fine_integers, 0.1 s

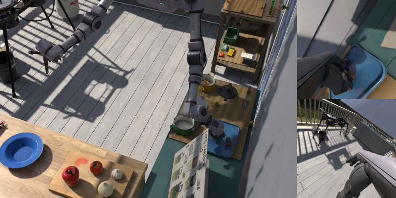R 576 -420 260, 13 -3 -99, -84 -53 -9, 96, tips 15 -12 123, 26 105 124, 5 106 125, -16 106 122, -40 102 103. L 369 595 49, -31 -2 -95, 7 -100 0, 24, tips 15 -28 125, 22 -67 125, 5 -66 126, -12 -41 60, -27 -38 54. Base. Camera 1545 869 1500, -60 -37 -71, -53 85 1
57647,-41959,26035,-27108,15071,-1957,9600,1502,-1204,12307,2592,10541,12444,500,10632,12533,-1610,10616,12175,-3972,10201,10319,36869,59464,4871,30934,1018,-4882,2411,1511,-2755,12463,2228,-6726,12532,500,-6607,12556,-1156,-4136,5973,-2733,-3848,5426,0,0,0

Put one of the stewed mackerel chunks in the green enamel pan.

57642,-41953,26040,-27113,15068,-1960,9600,1499,-1201,12307,2592,10539,12445,500,10631,12533,-1610,10615,12175,-3972,10200,10320,36775,57793,8171,31058,-62,-4901,930,1534,-3426,12316,2228,-6540,12492,500,-6187,12474,-1143,-4142,5961,-2710,-3857,5413,-5,11,0
